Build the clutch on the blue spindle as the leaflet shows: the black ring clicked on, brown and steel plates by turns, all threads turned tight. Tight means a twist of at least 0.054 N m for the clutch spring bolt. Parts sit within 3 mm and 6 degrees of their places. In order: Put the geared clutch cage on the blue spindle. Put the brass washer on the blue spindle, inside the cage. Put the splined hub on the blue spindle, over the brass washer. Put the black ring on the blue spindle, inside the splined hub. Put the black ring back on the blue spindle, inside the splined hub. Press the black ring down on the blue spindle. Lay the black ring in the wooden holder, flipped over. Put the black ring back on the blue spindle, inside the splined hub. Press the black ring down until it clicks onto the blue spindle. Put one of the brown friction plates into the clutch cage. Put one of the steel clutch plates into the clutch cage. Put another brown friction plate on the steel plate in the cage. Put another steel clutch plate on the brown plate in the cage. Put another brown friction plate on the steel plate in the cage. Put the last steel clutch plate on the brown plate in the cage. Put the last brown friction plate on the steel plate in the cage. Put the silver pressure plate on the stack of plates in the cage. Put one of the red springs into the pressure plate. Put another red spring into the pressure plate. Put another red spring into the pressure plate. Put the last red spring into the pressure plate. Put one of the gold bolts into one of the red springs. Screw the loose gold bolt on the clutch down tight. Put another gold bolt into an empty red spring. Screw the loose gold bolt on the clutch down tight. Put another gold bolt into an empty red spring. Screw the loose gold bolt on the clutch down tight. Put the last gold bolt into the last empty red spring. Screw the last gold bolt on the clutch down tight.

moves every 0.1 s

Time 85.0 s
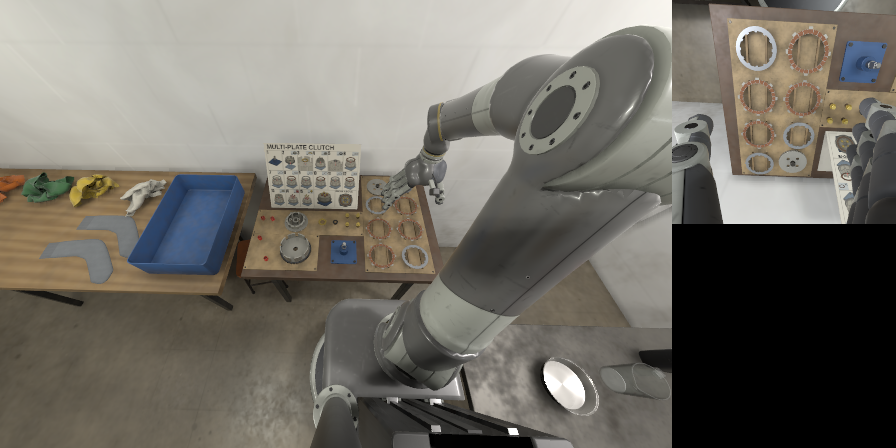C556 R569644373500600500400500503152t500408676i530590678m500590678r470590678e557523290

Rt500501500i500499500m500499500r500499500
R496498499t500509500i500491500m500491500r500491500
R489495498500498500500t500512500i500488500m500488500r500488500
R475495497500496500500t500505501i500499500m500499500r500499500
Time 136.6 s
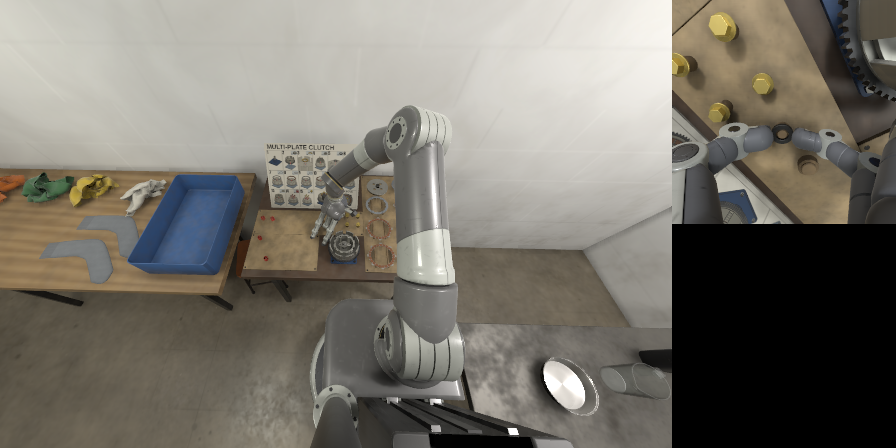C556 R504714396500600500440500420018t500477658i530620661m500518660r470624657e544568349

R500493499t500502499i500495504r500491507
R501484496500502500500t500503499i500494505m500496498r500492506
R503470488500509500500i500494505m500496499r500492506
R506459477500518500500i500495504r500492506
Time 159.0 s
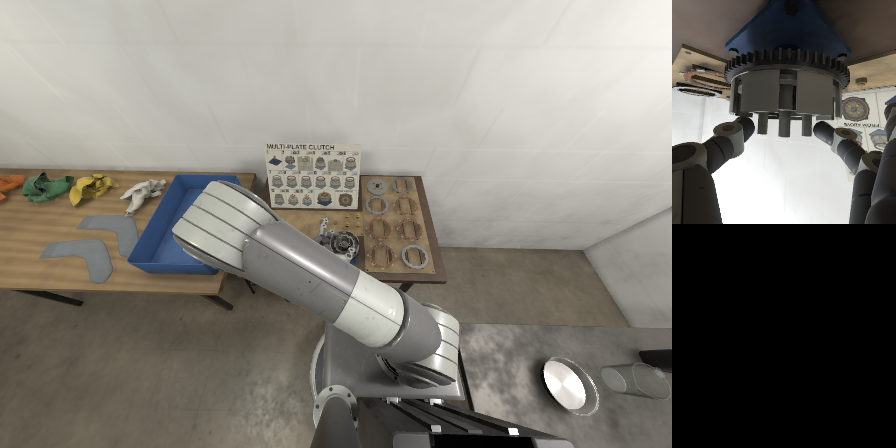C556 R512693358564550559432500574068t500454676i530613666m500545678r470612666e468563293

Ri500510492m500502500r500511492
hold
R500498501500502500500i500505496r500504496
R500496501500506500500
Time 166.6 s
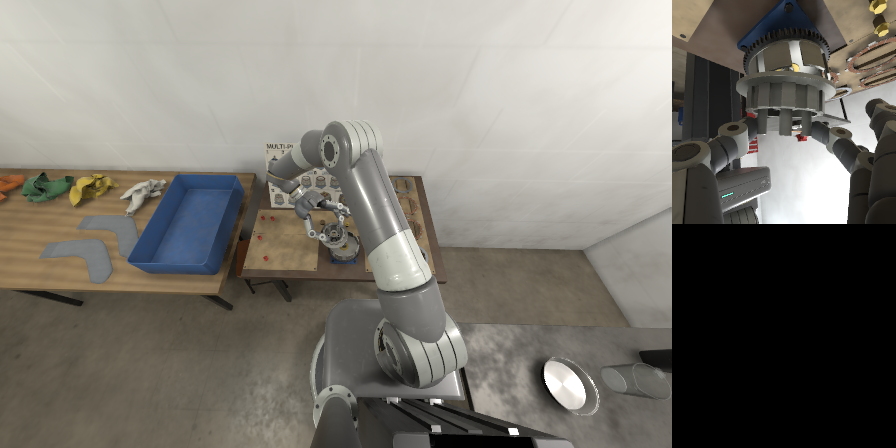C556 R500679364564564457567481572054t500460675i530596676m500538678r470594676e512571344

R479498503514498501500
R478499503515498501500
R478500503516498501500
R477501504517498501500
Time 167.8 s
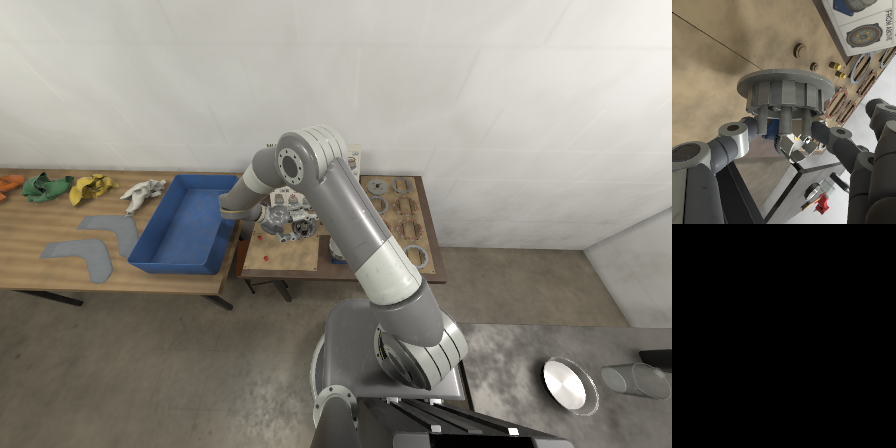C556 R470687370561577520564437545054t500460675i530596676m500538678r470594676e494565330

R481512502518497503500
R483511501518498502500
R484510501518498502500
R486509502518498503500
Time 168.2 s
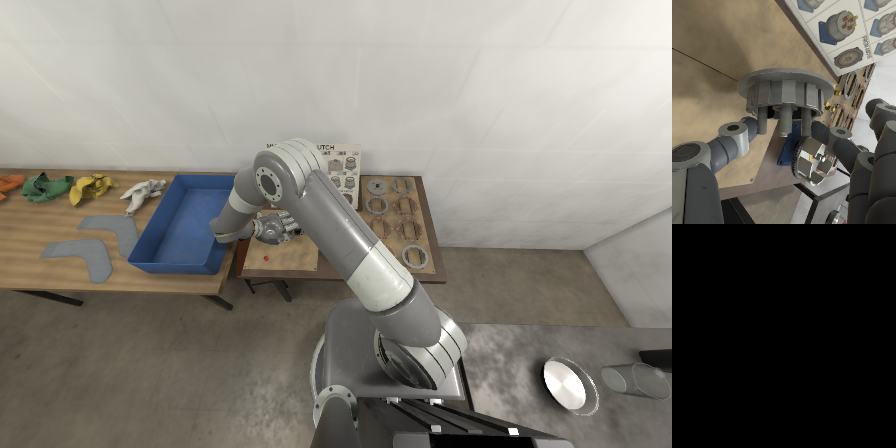C556 R462693371558570542565430529054t500460675i530596676m500538678r470594676e485568325

R489507501518498503500
R491506500517498503500e483509488
R492507499517497503500e483511489
R494508499517497503500
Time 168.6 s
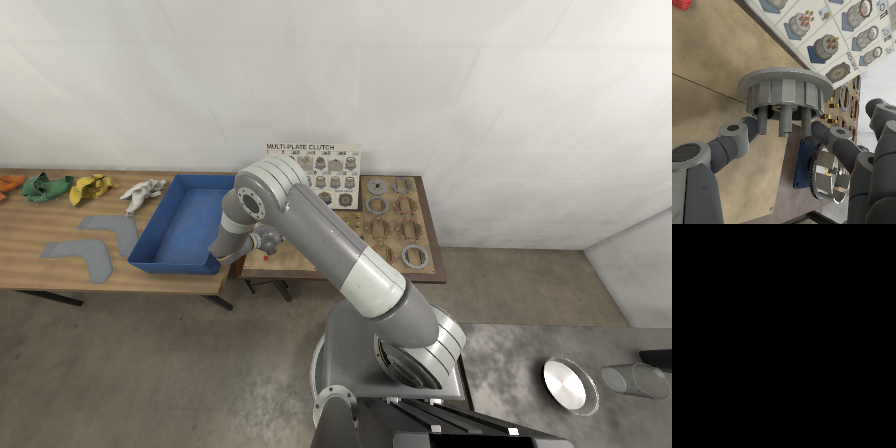C556 R458696372553559561568427512054t500460675i530596676m500538678r470594676e477573319

R497507499517498503500
R499507498516498503500
R500506498514498503500
R502506498513498502500e498520511
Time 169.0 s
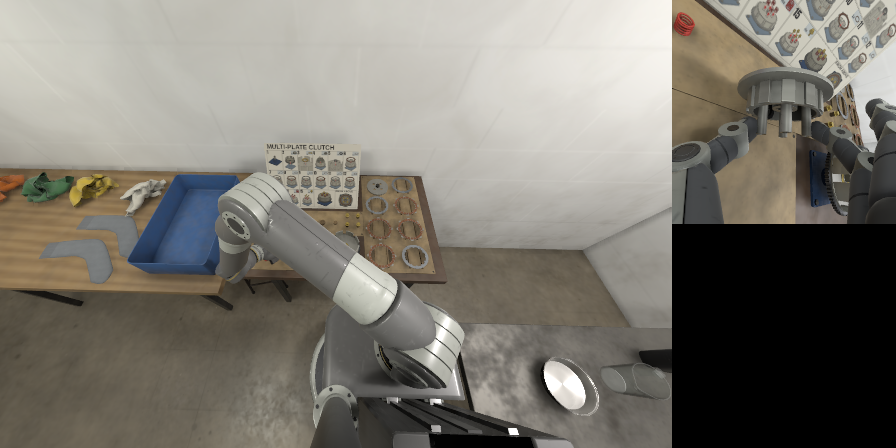C556 R457699372549546574571429497054t500460675i530596676m500538678r470594676e470578314

R502504499514498502500e512528534
R502504501513499503500e514531535
R501503500513499503500e508531524
R500503498514499503500e502529514
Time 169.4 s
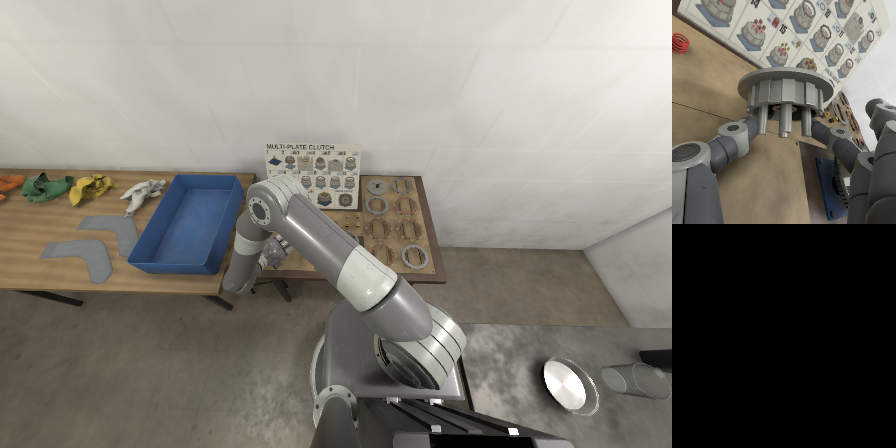C556 R458700372546533583574434485054t500460675i530596676m500538678r470594676e474591327

R500504499513500503500e498527507
R501504500511500503500e497522503
R501503499509499502500e496517500
R500502499508499501500e496515499
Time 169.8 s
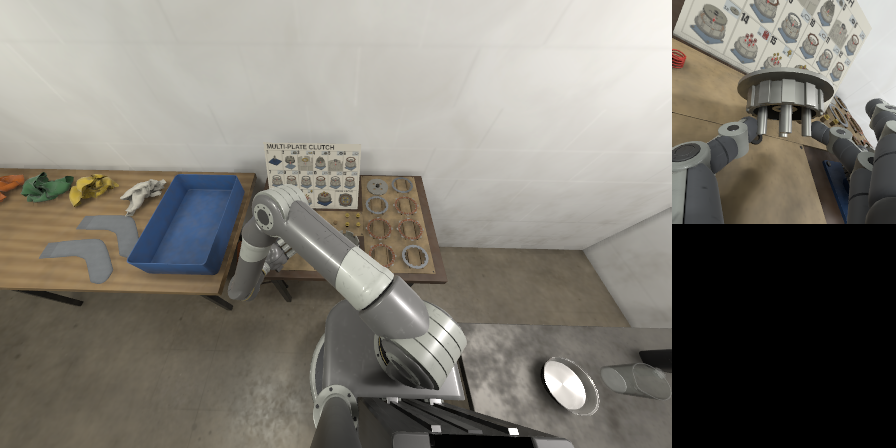C556 R458701371544521587576440476054t500460675i530596676m500538678r470594676e474600329

R500502500507500501500
R500502500505500501500e497511499
hold
R501500500501500500500
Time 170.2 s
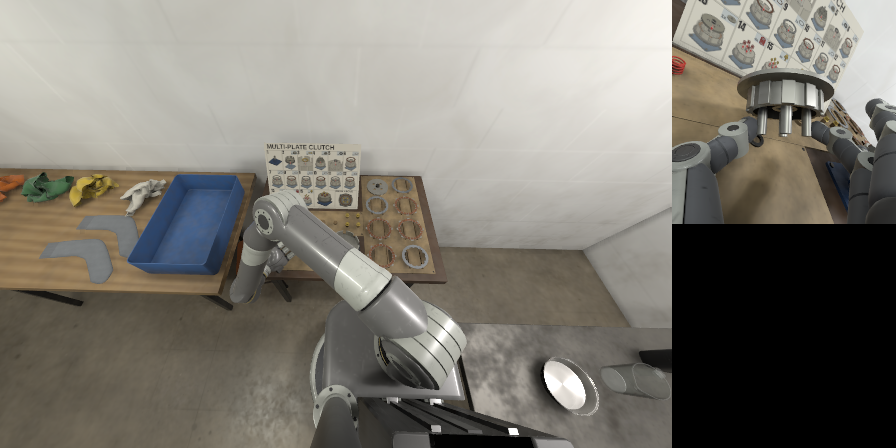C556 R457702372544517588577443472054t500460675i530596676m500538678r470594676e473605329

hold
hold
R500496500498500499500
R500493500495500499500
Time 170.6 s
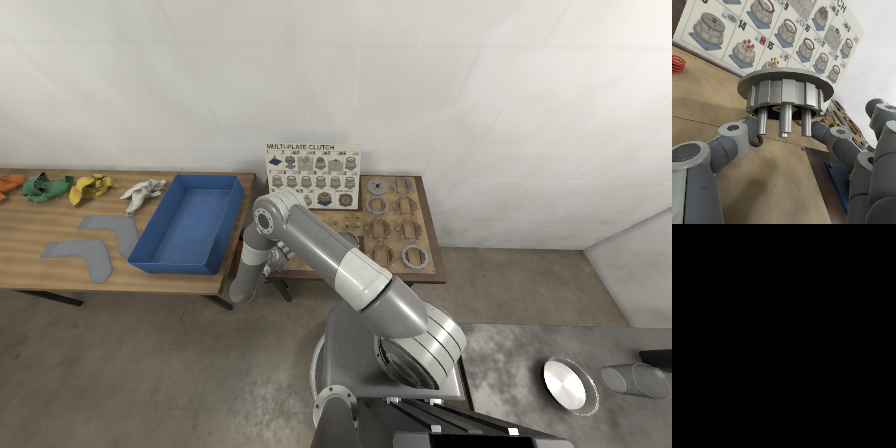C556 R458701372544518588576441473054t500460675i530596676m500538678r470594676e473604329

R501492500493500498500
R500492500491500498500
R500493500489500498500
R500493501487500497500
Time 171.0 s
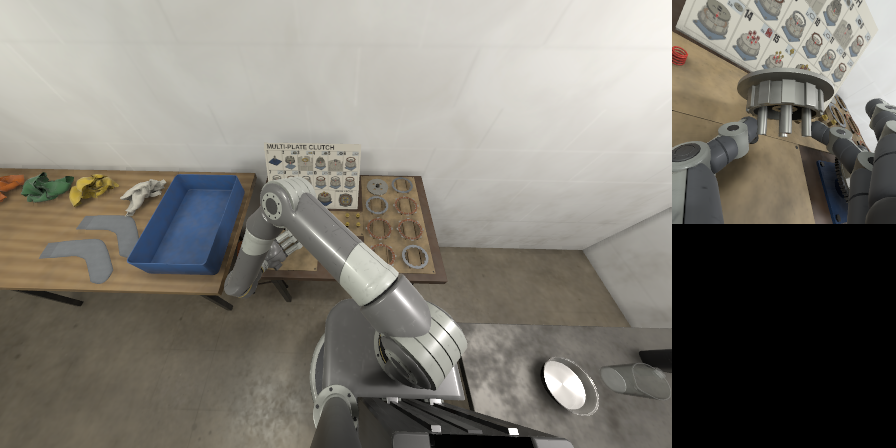C556 R458699371545530584574435483054t500460675i530596676m500538678r470594676e478598333

R500493501485501496500
R500493501485502497500
R500493501485502497500
R500491501484502497500
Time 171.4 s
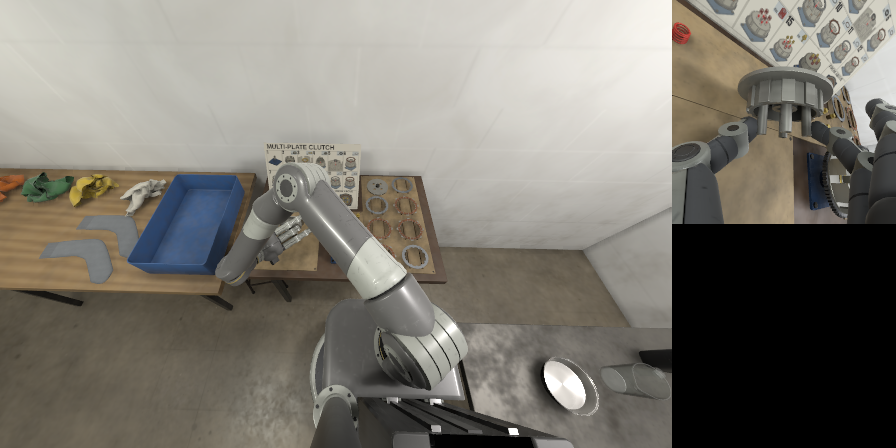C556 R457696372549546574570429498054t500460675i530596676m500538678r470594676e486591338

R501490501483502497500e523489513
R502489502482502497500
R506489501481502497500
R508489500481502497500
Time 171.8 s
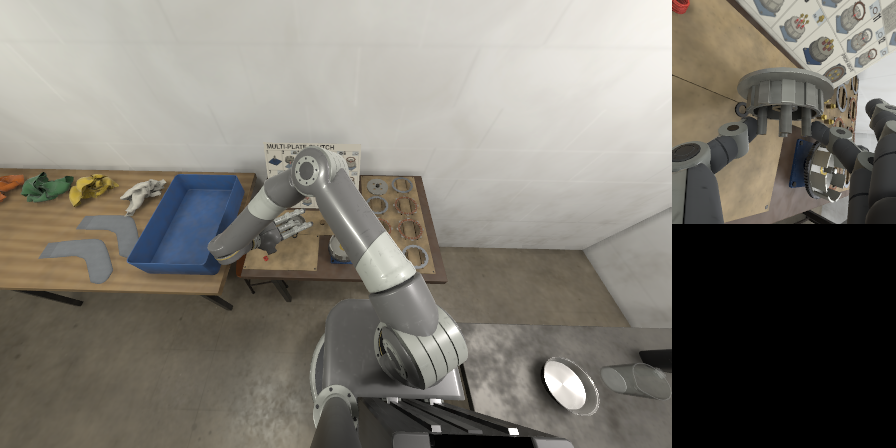C556 R459692372554563557567428517054t500460675i530596676m500538678r470594676e496586343

R511488499481501497500
R515488499481501497500
R518487498481501498500
R520486498481502498500e530492510
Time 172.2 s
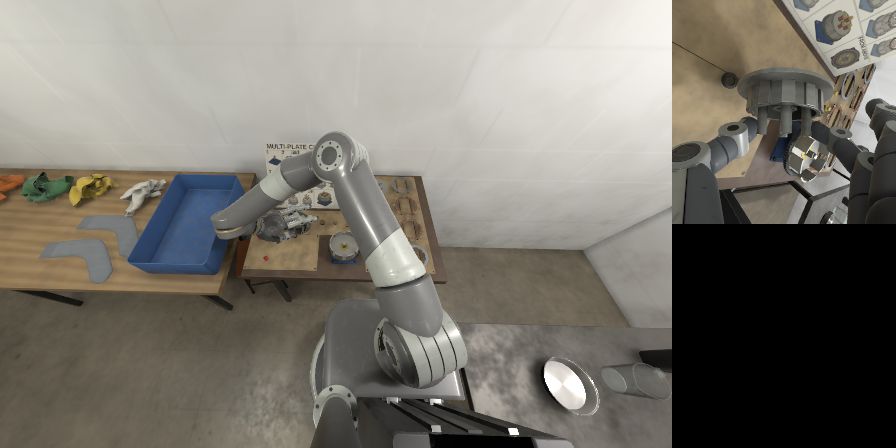C556 R466687370557574535565433537054t500460675i530596676m500538678r470594676e507581347

R523485497480502498500
R525485496480502499500
R527484496481501499500
R528485496481501499500
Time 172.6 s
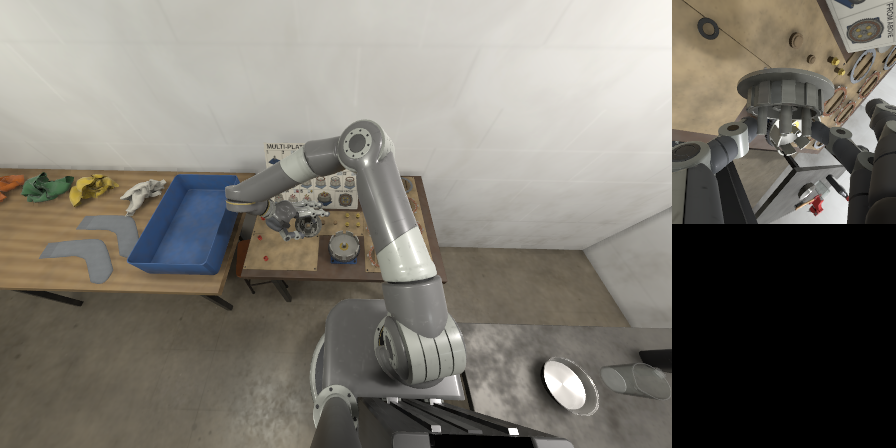C556 R478681368558580511564446555054t500460675i530596676m500538678r470594676e521577350

R528488496481502500500
R529490496480502500500e526499505
R529494495480502499500e523503505
R528497495481502499500
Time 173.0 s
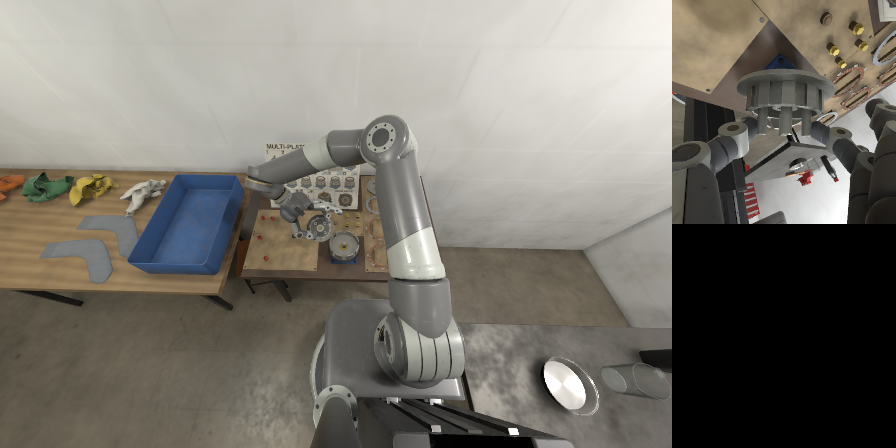C556 R490677365558580485566465567054t500460675i530596676m500538678r470594676e533576352

R527499495482503500500
R527499496483503500500
R526501496484502500500
R523502496486502500500e512509505
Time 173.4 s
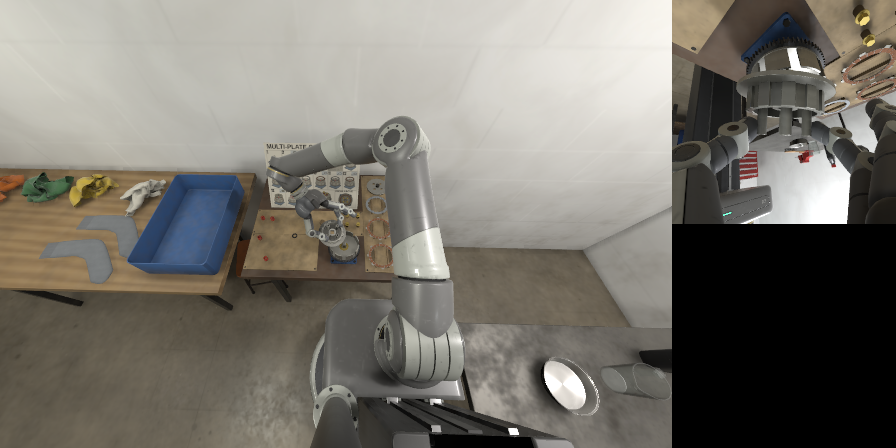C556 R502677363557573463568483571054t500460675i530596676m500538678r470594676e540577353

R520503496487502500500
R519505497487501500500
R516506498490501499500
R513506498493501499500
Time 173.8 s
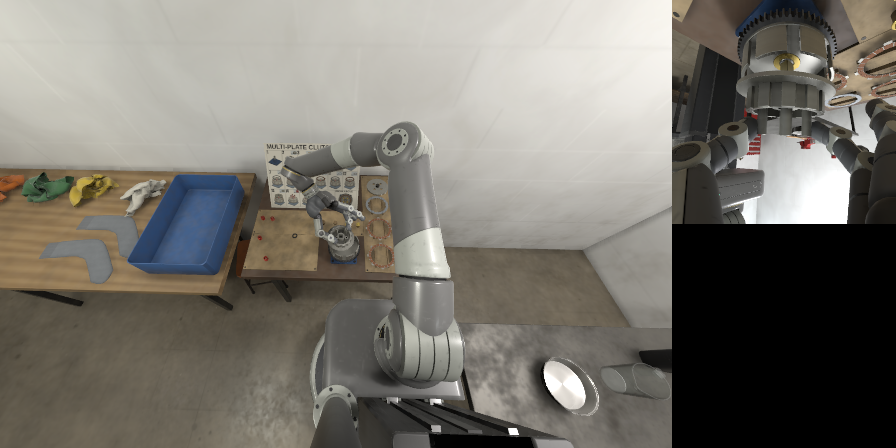C556 R509680361556566450570495571054t500460675i530596676m500538678r470594676e543581355

R509507498494500500500
R507508498496500500500
R503505499
hold
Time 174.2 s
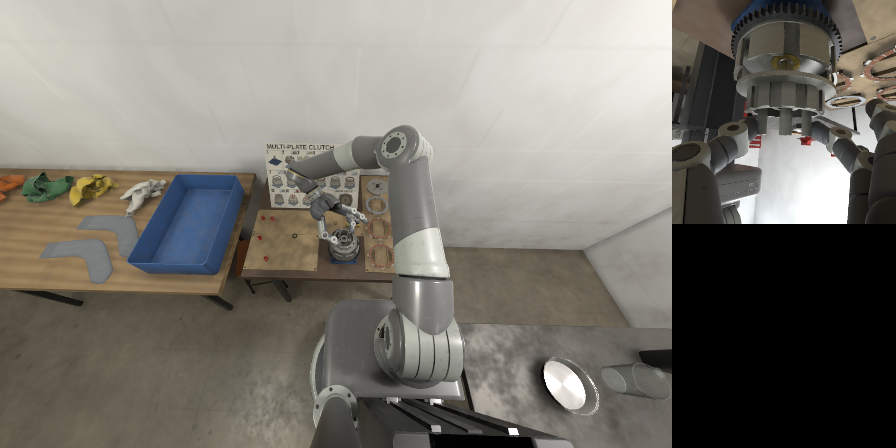C556 R512683361556563446570499572054t500460675i530596676m500538678r470594676e544584356

hold
R500500500498500498500
R500500500496501497500
R499502501496500496500
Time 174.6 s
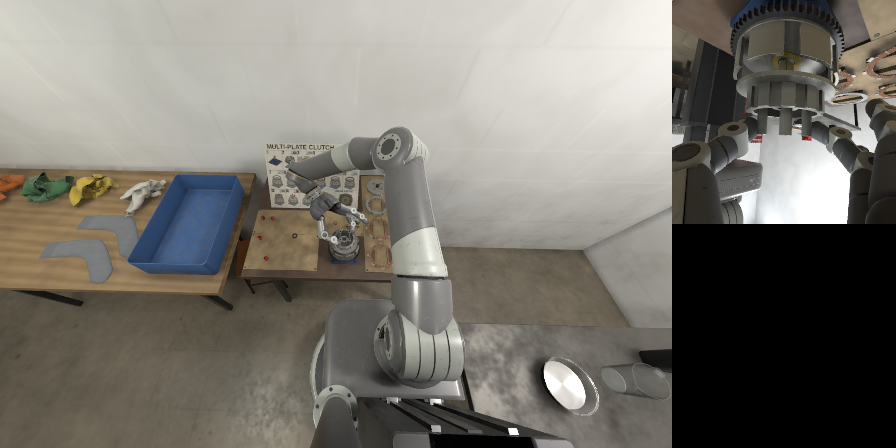C556 R512683361557559444570499571054t500460675i530596676m500538678r470594676e542585356

R500502500496500496500
R500503500496500497500
R501503500497500498500
R500502500499500499500
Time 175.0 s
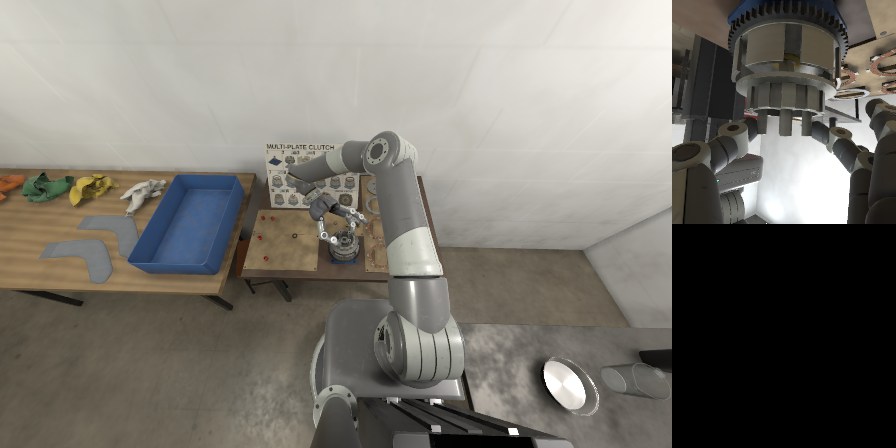C556 R512684361560554441570500571054t500461675i530596676m500538678r470594676e537588357

hold
hold
hold
R500500500
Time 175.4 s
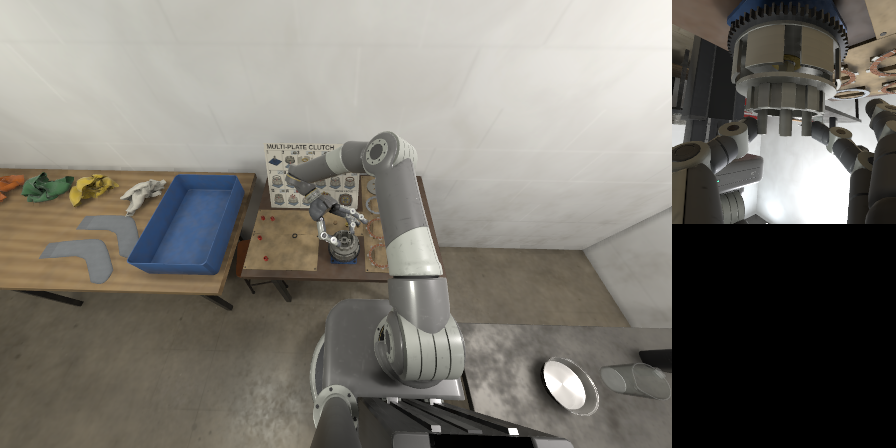C556 R512684361560554441570500571054t500461675i530596676m500538678r470594676e536588357

R501501499
R501503499500501500500
R500504500
R500504500
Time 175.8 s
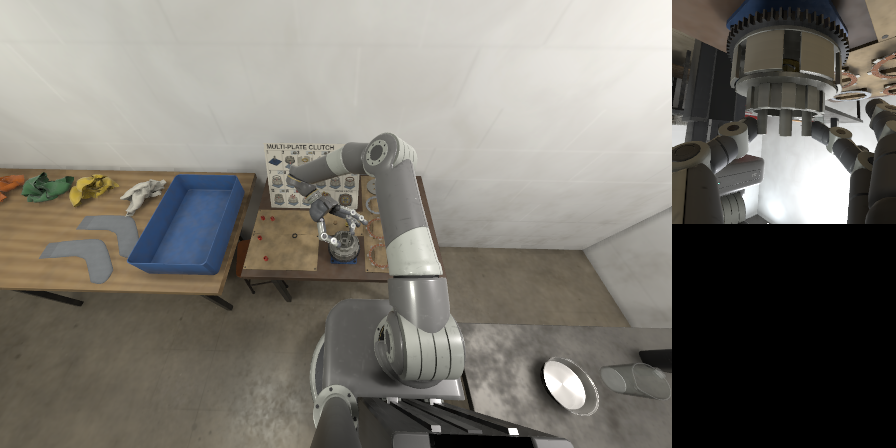C556 R512686360559554440571500570054t500461675i530596676m500538678r470594676e537589357

R500505500
R500505500
R500505500
R500505500e503507502
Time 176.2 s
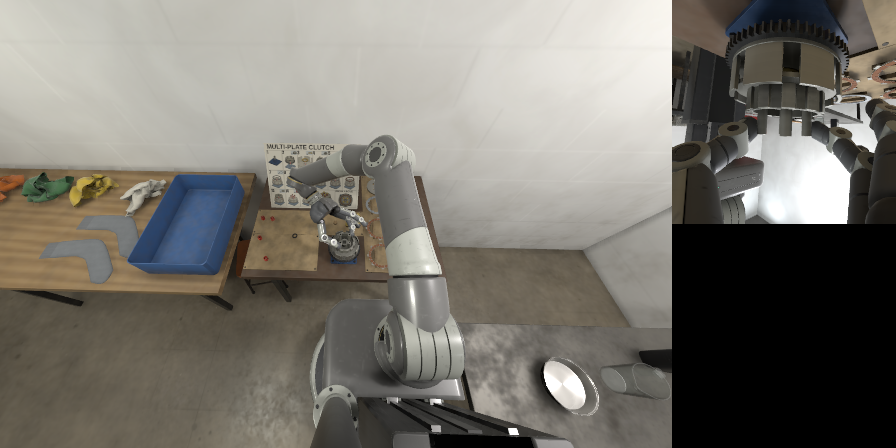C556 R512688360559554440571500570054t500461675i530596676m500538678r470594676e536591358

R500505500e502507502
R500505500
R500504500
R500504500
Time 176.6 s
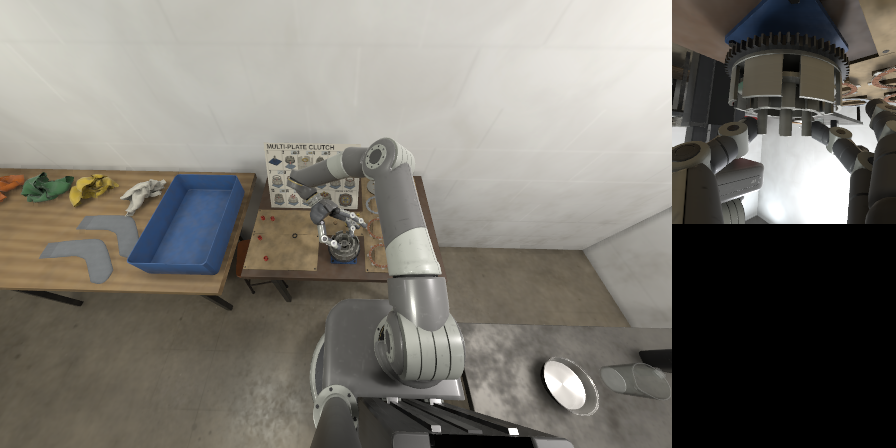C556 R512691361559554440571500570054t500460675i530596676m500538678r470594676e537594358

R500504500
R500504500
R500504500
hold
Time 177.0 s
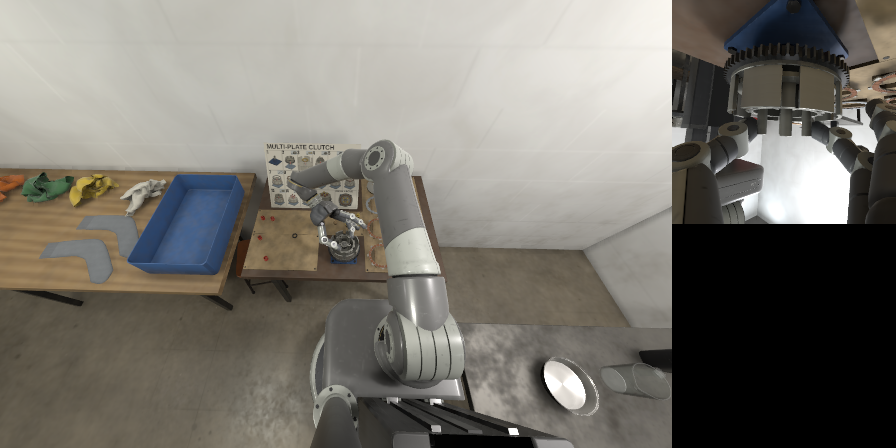C556 R512693361559554440571500570054t500461675i530596676m500538677r470594676e536595359

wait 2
R500500500t500512497m500481496
Rt500500501m500499500
Rt500498500m500501500
R501500499t500497500m500502500
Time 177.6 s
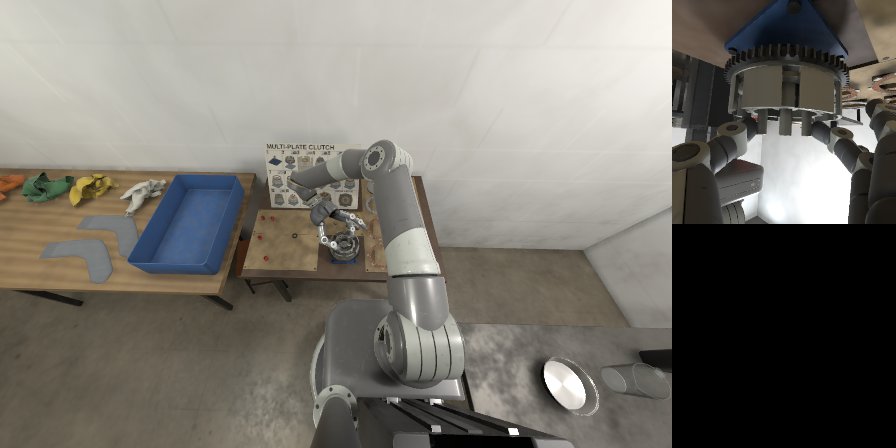C556 R512693361559554440571500570059t500458676i530596676m500540678r470594676e536595359

Rt500497500m500503500
Rt500494500i500508496m500505500r500509496
Rt500495500i500517490r500519490
Ri500517490r500520489
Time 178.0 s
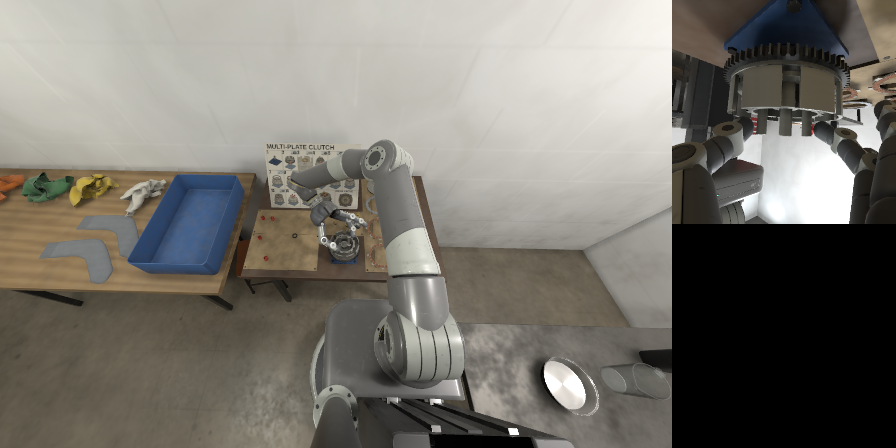C556 R512693360559554440571500570068t500454676i530607670m500544678r470607670e536595359

Ri500516489r500516489
Ri500514490r500512491
R500499500i500510492r500509492
R500496500i500506495
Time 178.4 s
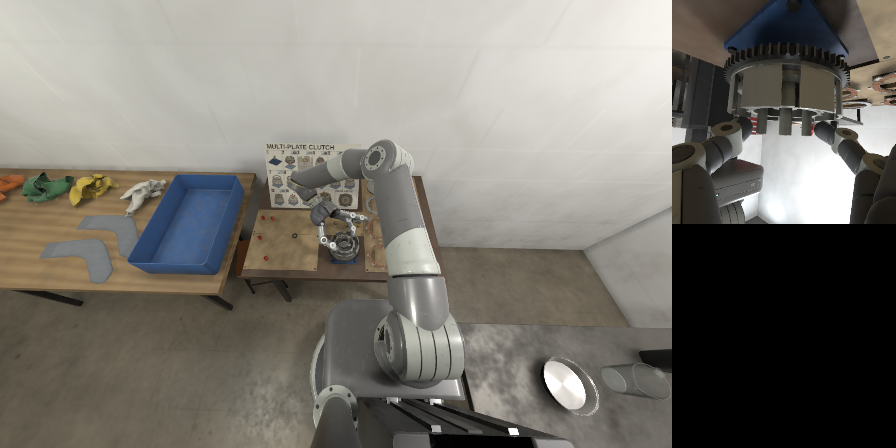C556 R512692360559554440571500570069t500453676i530622659m500545678r470622660e536595359

R500493500i500503497r500502498
R500489500r500505496
R500487500r500505496
R500485500
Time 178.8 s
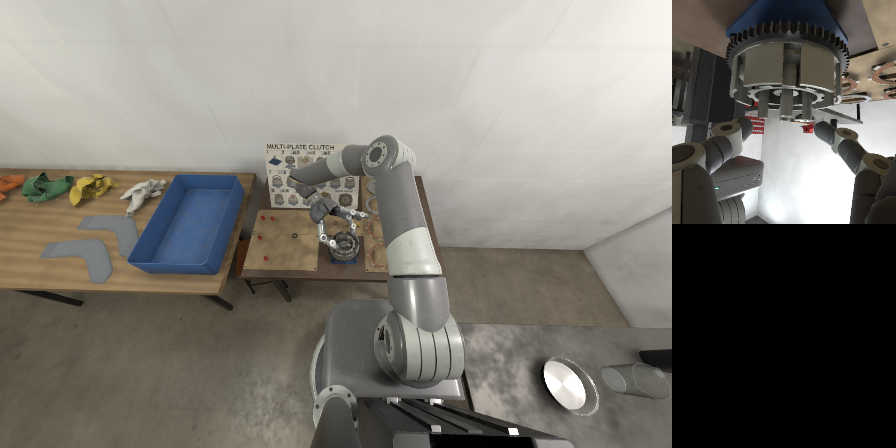C556 R512687361559554440571500570069t500453676i530624657m500545678r470624658e537591358

R500487500
R500490500r500501499
R500494500
hold
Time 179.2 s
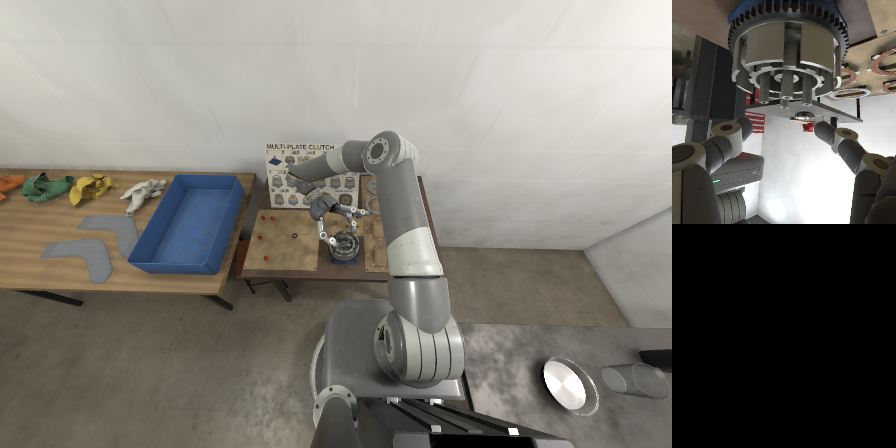C556 R512684361559554440571500570069t500453676i530624657m500545678r470623658e537588357

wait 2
Rt500497501m500503501
Rt500486504m500514503
Rt500470504m500529503
Rt500461500m500537500
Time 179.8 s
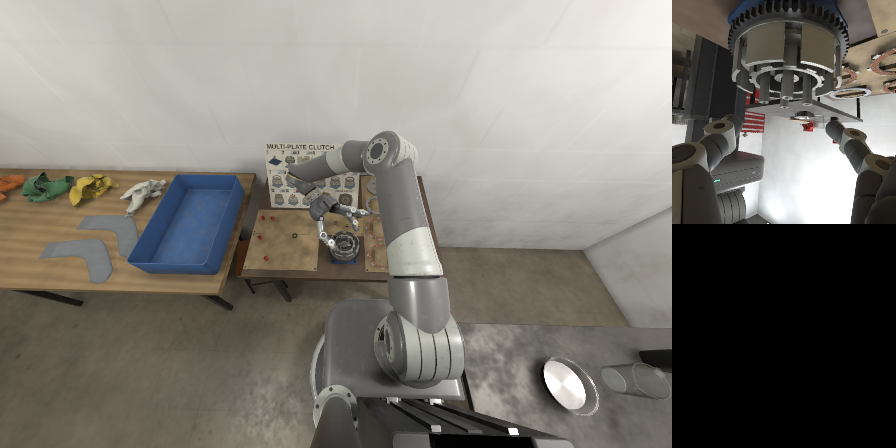C556 R512684361559554440571500570109t500434680i530624657m500566682r470623658e536588357

Rt500471498m500531497
hold
Rt500491497
Rm500503499
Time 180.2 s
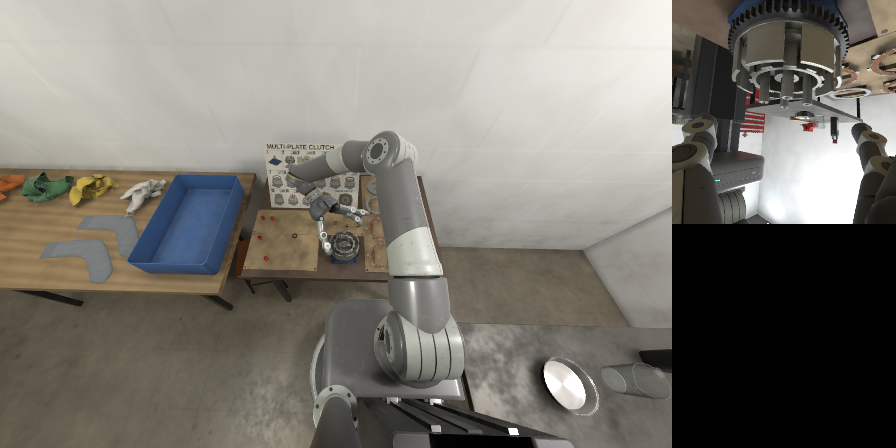C556 R512684361559554440571500570152t500411677i530624657m500589678r470623658e536588357

hold
R500498500t500506499m500492500
R500496500t500511499m500488500e503499500
R498495500501499501500t500511500m500489500
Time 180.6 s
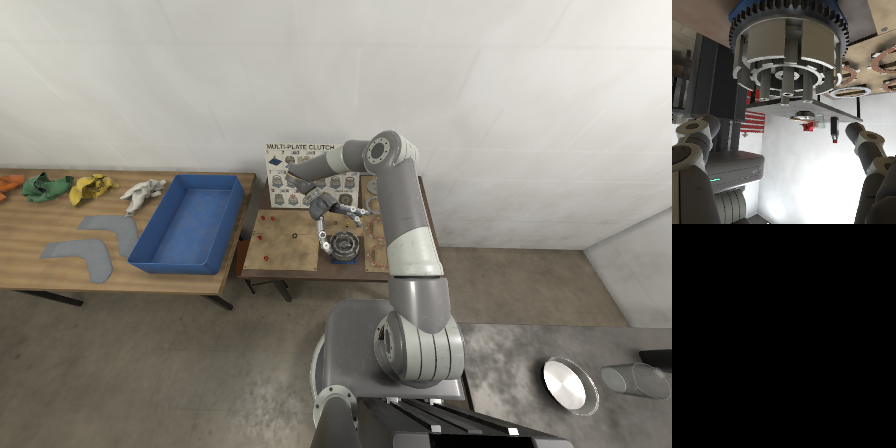C556 R512683361559554440571500570140t500417676i530624657m500580679r470623658e537588357

R497497501502499502500t500509499m500490499
R495499502502499502500t500508500m500489500
R494500502502499502500t500507500m500489500
R492499503503499503500t500506500m500488500
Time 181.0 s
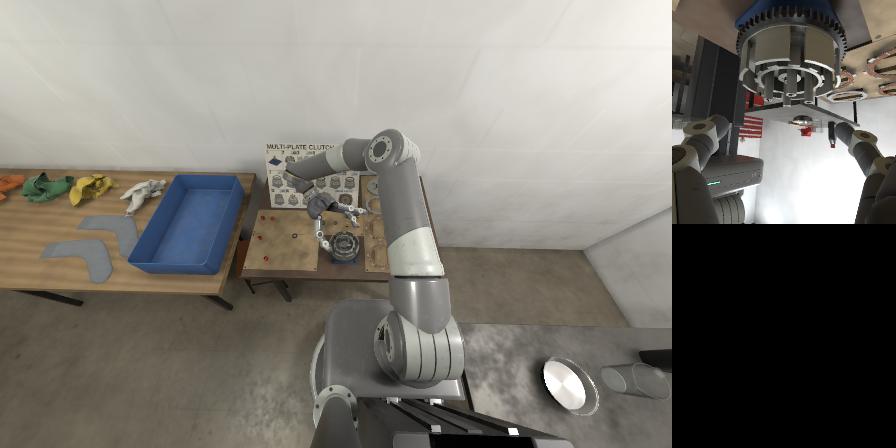C556 R509682361558558443570500572118t500426676i530624657m500567678r470623658e538587356

R491499503504498504500t500506500m500489500
R489499503505498505500t500507499m500489500
R488499504505498506500t500508499m500488500
R487499504505497506500t500509500m500488500
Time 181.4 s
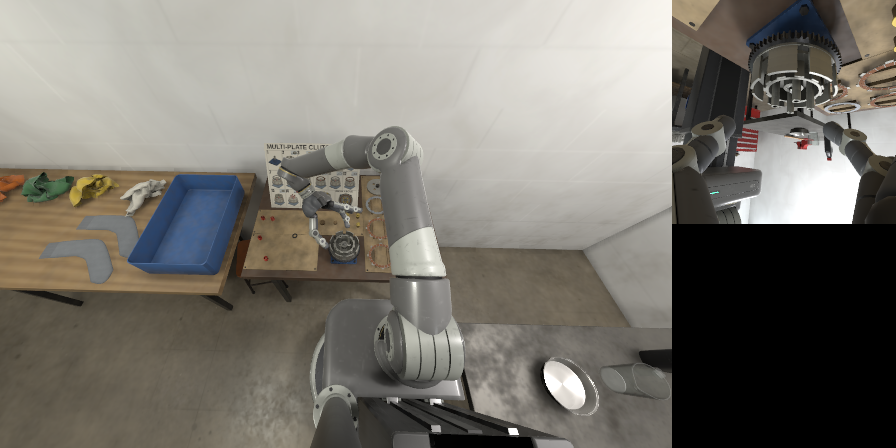C556 R504682363555567450567500574096t500434676i530624657m500553678r470623658e539585356

R486499504506497507500t500509500m500488495
R483499505506497508500t500509500m500488489e508499500
R482499506507497508500t500509500m500487483
R482500506507497508500t500509500m500489487
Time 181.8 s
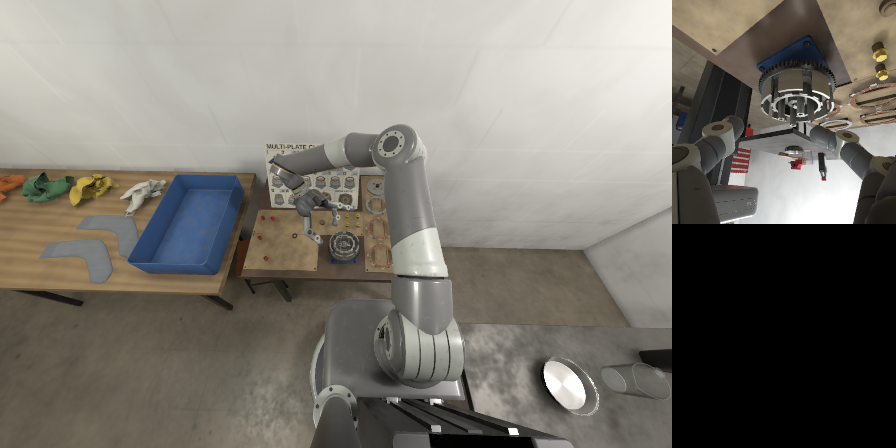C556 R496682366550577460563500577069t500444676i530624657m500536664r470623658e541584355

R480499507507497508500t500509499m500490493
R479499507506497509500t500511493m500492498
R479499507506497509500t500512488
R479499507507497509500t500512484e505501501
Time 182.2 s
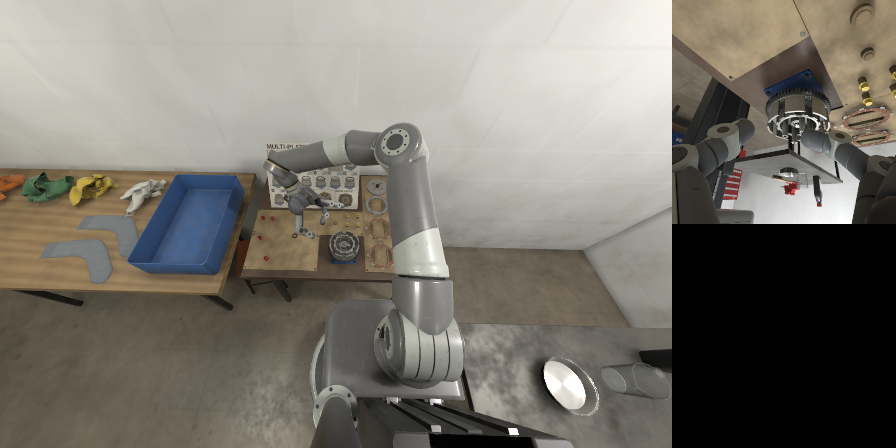C556 R487682369541586470559500581046t500458668i530624657m500527660r470623658e542582355

R479499507507497509500t500512487e506502501
R479499507506497509500t500509493e505503501
R479499507506497509500t500507498
R479500507506496509500t500502502m500499500
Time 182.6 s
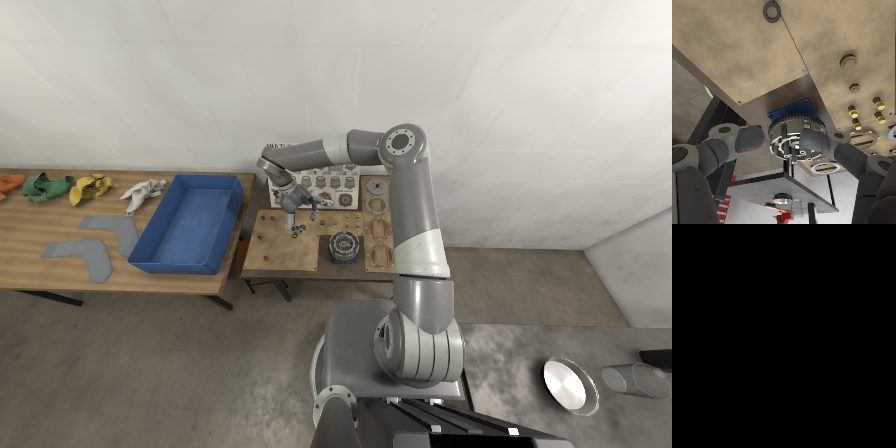C556 R477682373530593480555500583034t500469658i530624657m500526660r470623658e544583355

R480500507506496509500t500499503i500497503m500490496r500499500
R482499506506497509500t500503500i500501500m500500499r500502498
R483499506505497510500r500503497
R485500505505497509500i500501499m500505502r500503497
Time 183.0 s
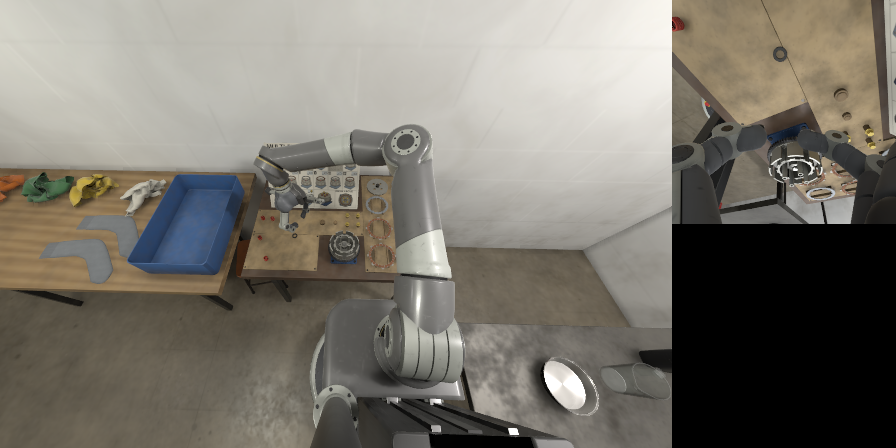C556 R469682376518598490550500586031t500471659i530624658m500525659r470621660e546584356

R486500505505498508500r500505496e510506502
R487500504504498508500i500502498
R489501504503497507500
R491506504503498506500r500503497
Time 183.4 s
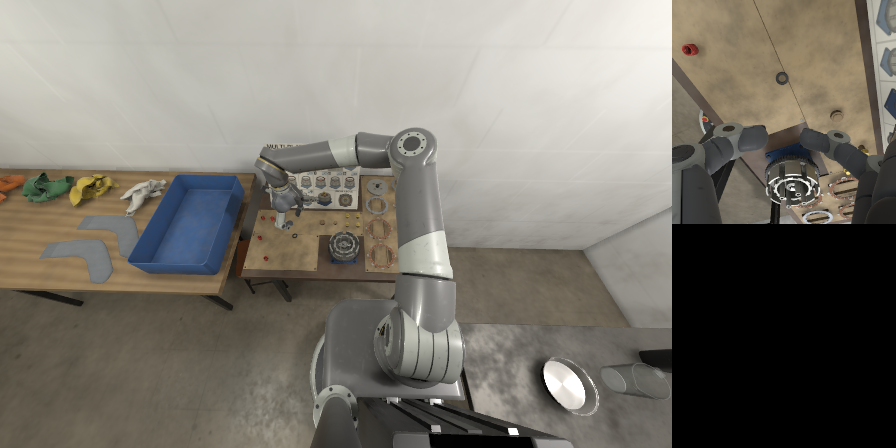C556 R463682378508600496547500588031t500472658i530623659m500526660r470624658e549586356

R491514503503499505500
R492526502502499504500
R494538502502499504500r500503497e501527507
R496543502502499503500e501531507
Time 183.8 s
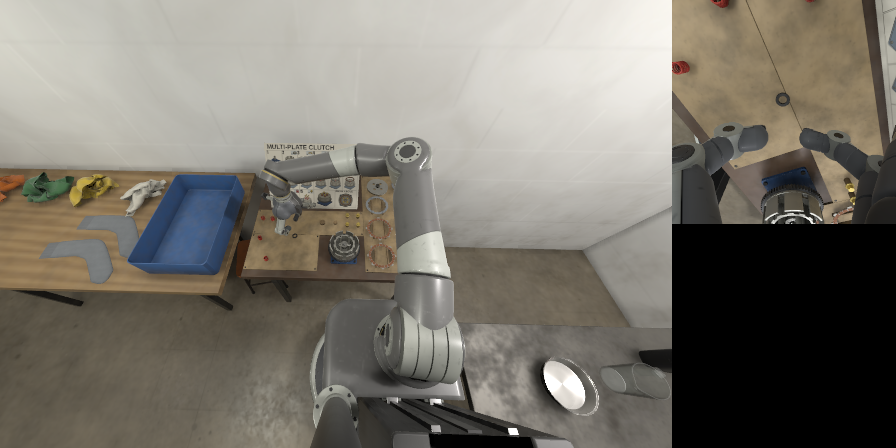C556 R460696379502600499546500589031t500472658i530623659m500526660r470622659e550594358

R498542501501499502500
R498534500
R499523500501500501500
R500511500
